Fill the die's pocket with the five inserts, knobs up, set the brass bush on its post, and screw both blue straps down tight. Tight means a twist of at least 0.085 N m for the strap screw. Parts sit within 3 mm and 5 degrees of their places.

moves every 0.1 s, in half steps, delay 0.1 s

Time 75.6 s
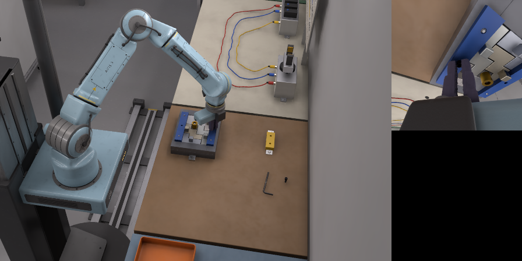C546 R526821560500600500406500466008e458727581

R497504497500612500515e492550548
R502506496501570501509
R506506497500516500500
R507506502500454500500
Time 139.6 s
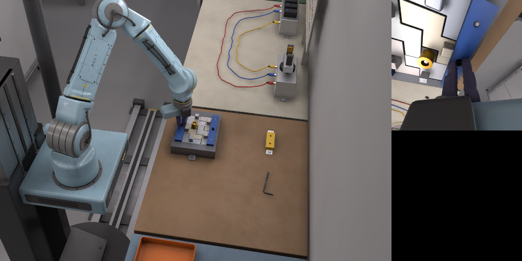C546 R497822566500600500404500472009e439714579

R506500500500516500500
R501502501500454500500
R497502505500404500500
R494498505500384500500
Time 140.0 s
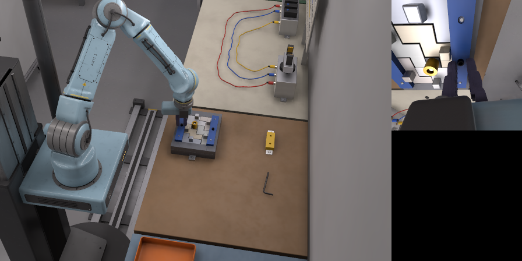C546 R498822566500600500402500478015e441713577

R493498504500380500500e517470453
R493500501500382500500
R492500500499382499500
R492500500499380499500
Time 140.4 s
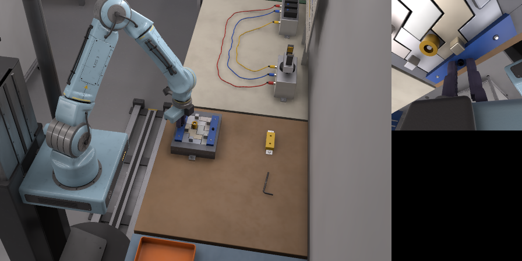C546 R496822567500600500446500416015e444708570

R492500497500390500485
R496500496500432500500
R500498494500486500500
R501500501500546500500
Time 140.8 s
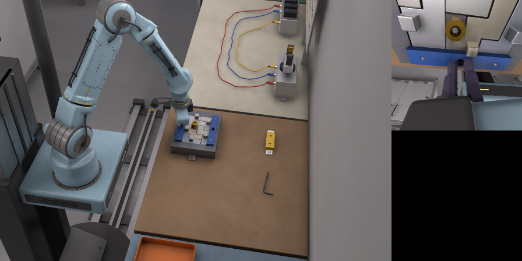C546 R495822566500600500518500402010e448704560

R504500502500596500500e479514543
R504500502500616500500
R504500502500620500500
R506500500501620501500
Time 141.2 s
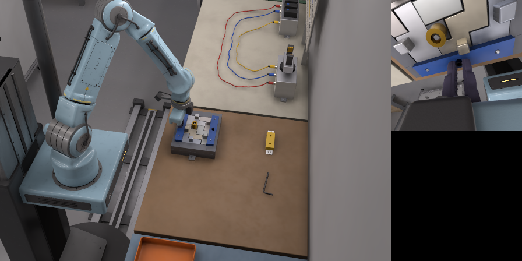C546 R496822566501600500451500413009e443708570

R504500499501618501500e479532554
R506500497500620500500
R504500496500608500514
R506500497500568500506
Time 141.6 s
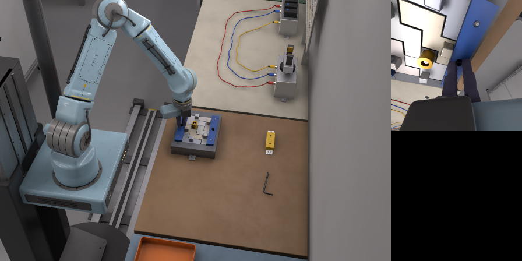C546 R497822566500600500401500483009e439715581

R504500499500516500500
R501500501500454500500
R497500505500404500500
R494500505500384500500e518466451
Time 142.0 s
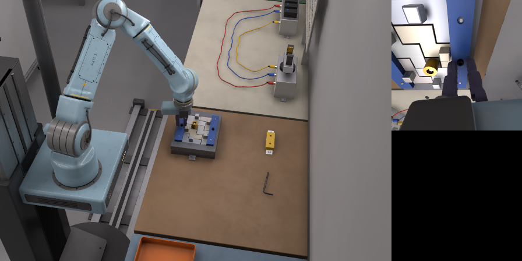C546 R498822566500600500402500478015e441713577

R493500504500382500500e517470453
R493500501500380500500e520472450
R492498500500382500500
R492498500500380500500
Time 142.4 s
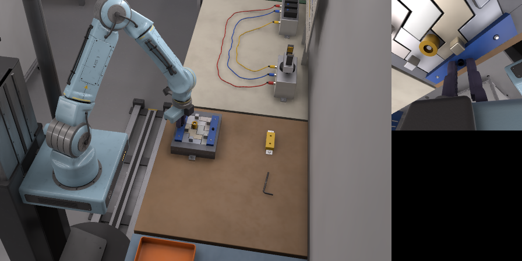C546 R496822567500600500446500416015e444708570

R493500498499388499485
R497500494499430499500
R500500494500478500500
hold
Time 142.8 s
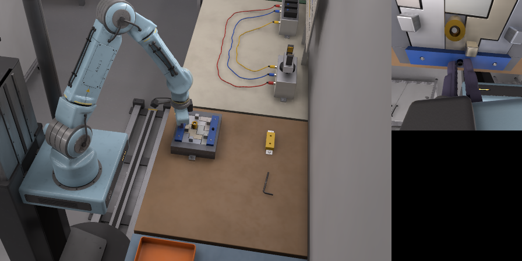C546 R495822566501600500519500402009e448704560

R500500500
hold
R500500500500500500500
R500498500500506500500
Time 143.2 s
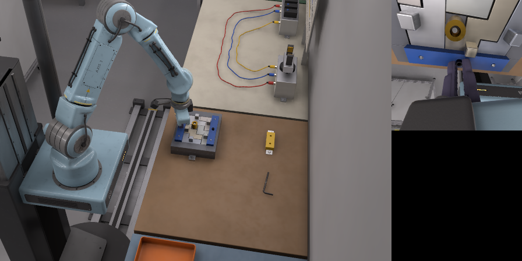C546 R495822566500600500519500402009e448704560

R501498501500536500500
R503498503500568500500
R504498502500582500500e482512537
R504498502500584500500
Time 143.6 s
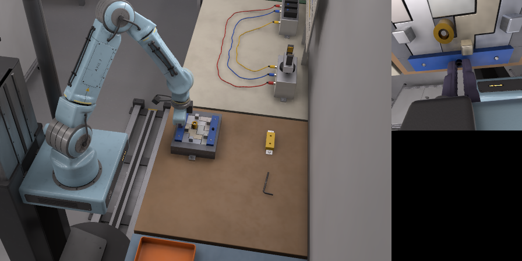C546 R495822566500600500477500403009e445706565

R504498502500584500500
R504498502500578500515
R505498503500548500506
R503500503500510500500
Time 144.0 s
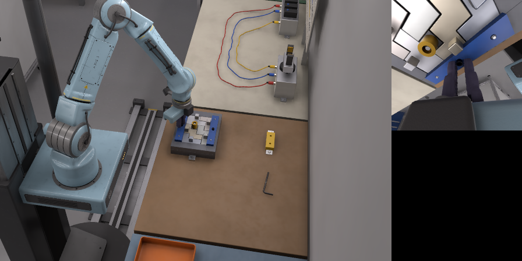C546 R496822567500600500431500427021e443709571

R500500500500466500500
R496500501500432500500
R494500500500418500500e512484468
R494500500500414500500
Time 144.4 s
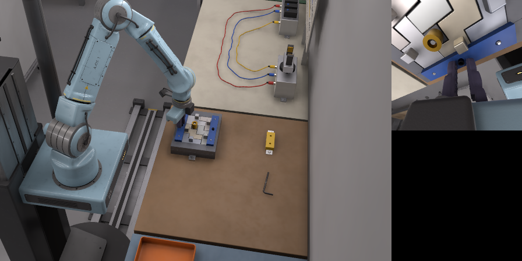C546 R496822567500600500466500406015e445707567

R493500498500416500500
R495500497500422500485
R497500497500450500500
R502500493500492500500
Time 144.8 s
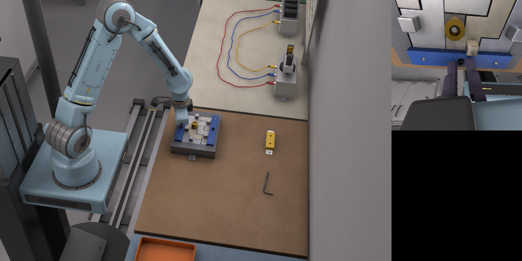C546 R495822566500600500517500401011e447704561

R503500492500546500500
R506500486500594500500e487512533
R505500485500616500500e479518546
R502500485500620500500e476522548
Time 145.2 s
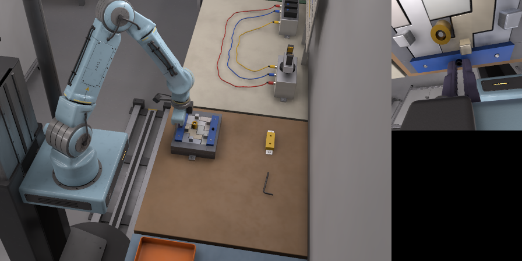C546 R495822566500600501475501403009e446705563

R498500486499618501500
R495500486497614503500
R492500485497572503500
R492502485497528503500
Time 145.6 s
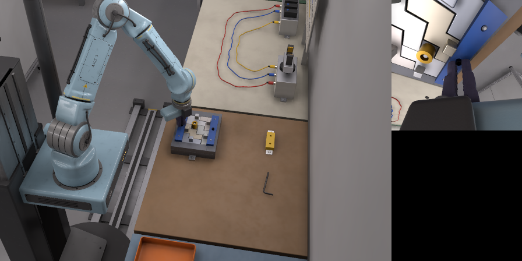C546 R497822566501600501412502453008e441710574

hold
R489502485
R489502485497510503500
R489502485497538503500
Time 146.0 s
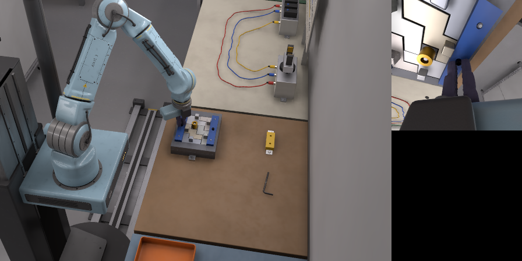C546 R497822566501600502411502455008e440710574

R488502487497564505500
R487502488497548505500
R487502488497522503500
hold
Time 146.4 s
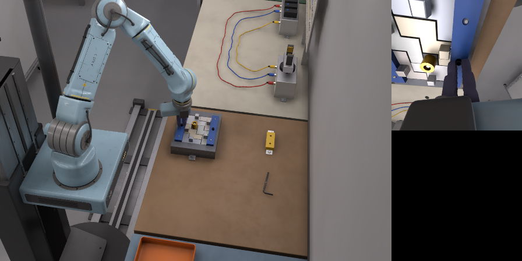C546 R497822566502600501401502484008e439713578

hold
R496502496497504505515
R504500499497504505507
R506496500
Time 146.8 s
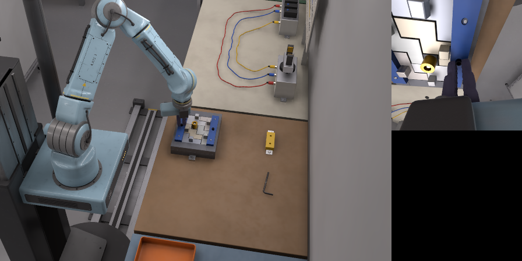C546 R497822566500600501401500485014e439714579

R504492502
R501488501500500500500
R501482501500496500500
R500464500500490500500
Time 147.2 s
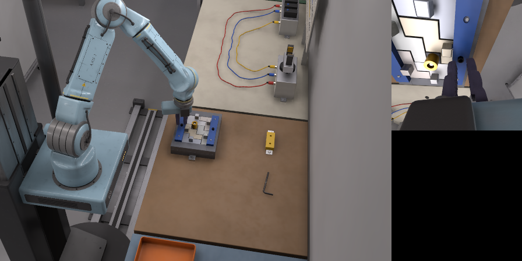C546 R498819566500600500401500484015e438713578

R500444500500484500540e473470479
R499428499500478500540
R500420500500476500540
R500418500500476500540
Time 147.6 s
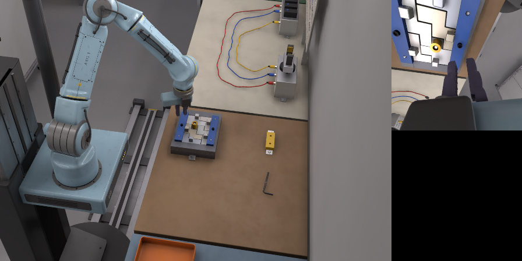C546 R498807566500600500404500472015e434707574

R500416500500474500540
R500422500500474500540
R501428499500476500540
R500450500500476500500
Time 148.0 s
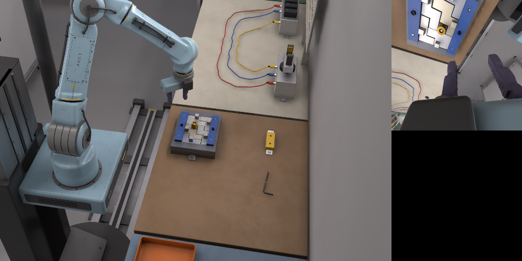C546 R498789566500600501411500454053e427698562

R500472500499476499500
R501486501500474500500
R500496503500474500500
R500506500500476500500
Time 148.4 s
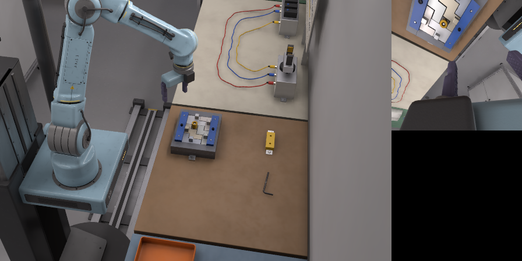C546 R498783566500600501422500438072e425695556

R499510499500478500500
R500510500500482500500
R500508500500488500500
R500506500500494500500
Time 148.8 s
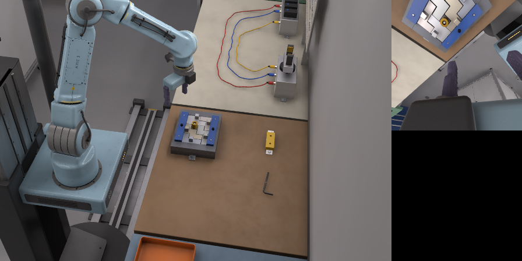C546 R498785566500600500433500426072e427694554

R500504500
hold
hold
hold
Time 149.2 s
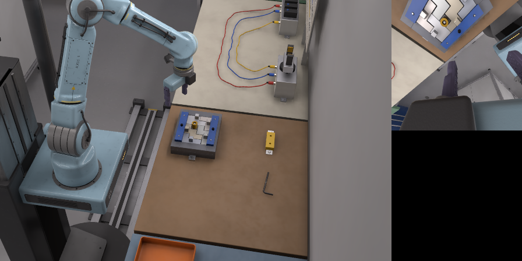C546 R498786566500600500433500426072e427695555

hold
hold
hold
hold
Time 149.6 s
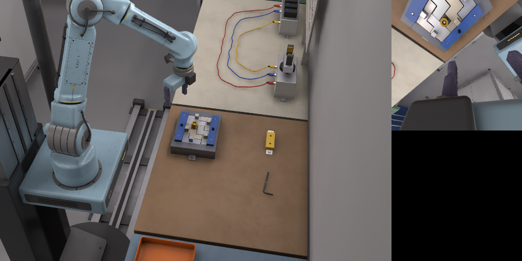C546 R498786566500600500433500426072e427695555

hold
hold
hold
hold
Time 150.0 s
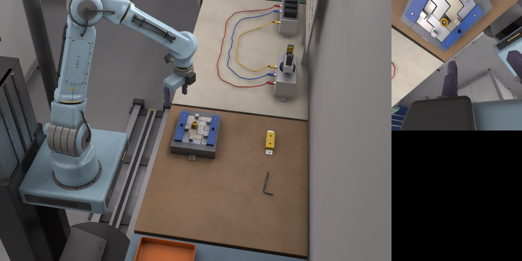C546 R498786566500600500433500426072e427695555

done
